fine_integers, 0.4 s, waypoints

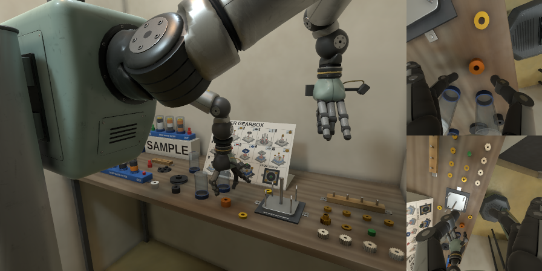R 520 -406 1140, -1 -1 -100, -93 -38 1, 56, tips 0 -38 145, 23 101 131, 0 35 147, -23 102 129. L 520 -84 889, 5 -2 -100, -92 40 -5, 62, tips 0 41 145, 23 -99 132, 0 -39 146, -23 -102 129. Base. Camera -210 -489 1291, 80 55 -22, 56 -83 -3
52006,-40566,114011,25975,-17508,-42,5580,0,-3806,14451,2303,10103,13066,0,3545,14659,-2303,10231,12910,52043,-8363,88856,-17103,26004,-599,6153,0,4071,14453,2303,-9901,13234,0,-3852,14641,-2303,-10223,12922,0,0,0

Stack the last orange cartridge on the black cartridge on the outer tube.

52010,-40636,113982,25979,-17515,-40,5662,0,-3775,14451,2303,10283,12926,0,3575,14662,-2303,10239,12901,51683,-8523,85749,-17105,25993,-621,5206,0,3571,14453,2303,-10301,12934,0,-3352,14641,-2303,-10210,12923,3,4,-5
